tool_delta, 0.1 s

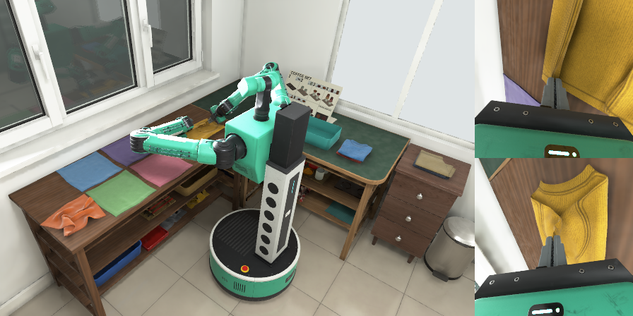R -120 1138 1930, -50 75 42, 58 66 -49, 2. L -344 1169 1752, -50 76 42, 59 65 -48, 1. Base. Camera 1963, 3 60 80, 100 -5 0

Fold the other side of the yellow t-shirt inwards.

R500517506506500500498 L500506502506500500499 B500500500
